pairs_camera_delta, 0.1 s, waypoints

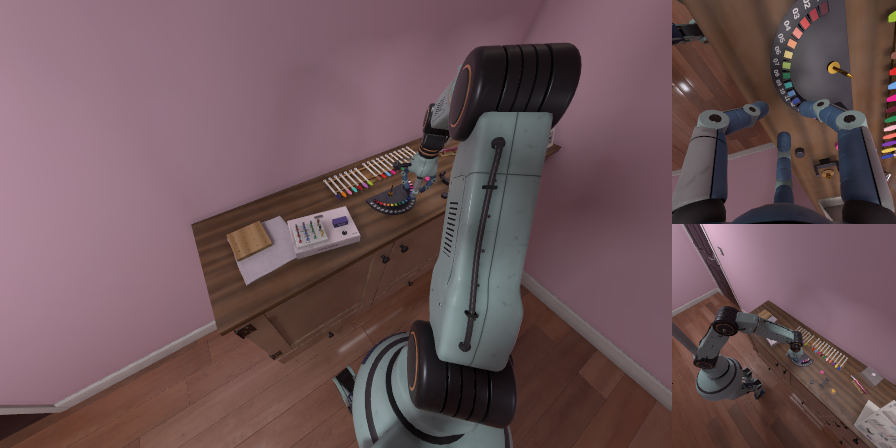R 275 -120 788, 0 61 79, 36 -74 57, 41, tips 0 -28 147, 25 14 147, -24 14 146. Base. Head -31 52. Camera 645, 0 -62 -78

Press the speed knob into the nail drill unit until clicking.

position x=+127 y=-34 z=+29 rotation rx=+3.1 ry=+10.9 rz=+16.4 grip=-1 thumb thumb_x=+0 thumb_y=+0 thumb_z=+0 index index_x=+0 index_y=+0 index_z=+0 middle middle_x=+0 middle_y=+0 middle_z=-1 | base forward=+0 left=+0 turn_left=+0.0 | head pan=+0.7 tilt=+0.2
